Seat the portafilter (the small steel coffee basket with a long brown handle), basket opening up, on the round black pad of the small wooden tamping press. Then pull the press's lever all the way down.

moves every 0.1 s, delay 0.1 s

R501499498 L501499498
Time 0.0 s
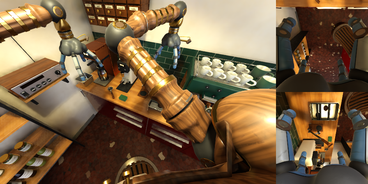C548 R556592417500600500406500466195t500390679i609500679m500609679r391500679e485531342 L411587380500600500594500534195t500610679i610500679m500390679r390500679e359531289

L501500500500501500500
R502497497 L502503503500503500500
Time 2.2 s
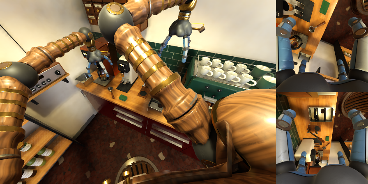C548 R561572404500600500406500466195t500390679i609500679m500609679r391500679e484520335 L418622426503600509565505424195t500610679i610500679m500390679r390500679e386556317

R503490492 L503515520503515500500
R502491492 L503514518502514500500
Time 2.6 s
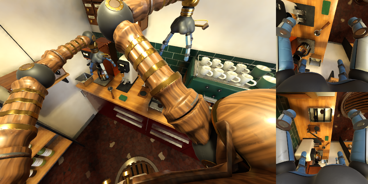C548 R562568401500600500406500466195t500390679i609500679m500609679r391500679e484518334 L419629435506599510546506412195t500610679i610500679m500390679r390500679e397561323

R501496496 L501502502
hold
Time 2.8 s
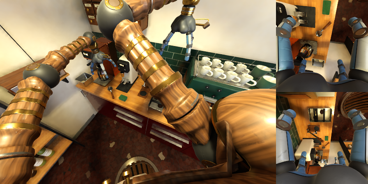C548 R562567400500600500406500466195t500390679i609500679m500609679r391500679e484517333 L419630437506599511542507409195t500610679i610500679m500390679r390500679e400562324

hold
L499499498
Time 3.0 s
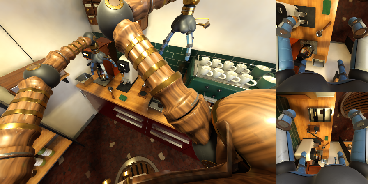C548 R562567400500600500406500466195t500390679i609500679m500609679r391500679e484517333 L420630437506599511542508409195t500610679i610500679m500390679r390500679e401562324

hold
hold
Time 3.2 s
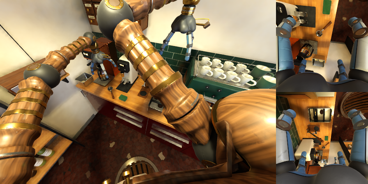C548 R562567400500600500406500466195t500390679i609500679m500609679r391500679e484517334 L419630438506599511542508410195t500610679i610500679m500390679r390500679e401562325

hold
L500499496
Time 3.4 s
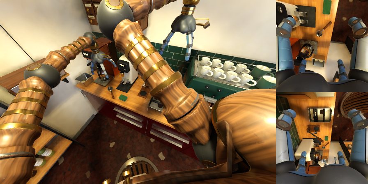C548 R562567400500600500406500466195t500390679i609500679m500609679r391500679e484517334 L420630438506599511542508410195t500610679i610500679m500390679r390500679e401562325

R500498497 L500498495
R500498496 L500497495
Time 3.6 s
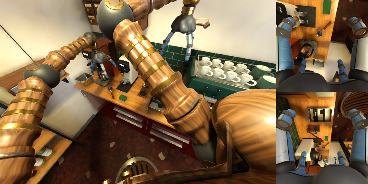C548 R562567400500600500406500466195t500390679i609500679m500609679r391500679e484517334 L419630437506599511542508410195t500610679i610500679m500390679r390500679e401562324

hold
hold
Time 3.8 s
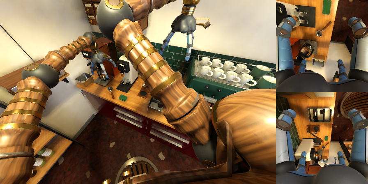C548 R562567400500600500406500466195t500390679i609500679m500609679r391500679e484517333 L420630437506599512542508410195t500610679i610500679m500390679r390500679e400562324

hold
hold
R500500499 L501501497
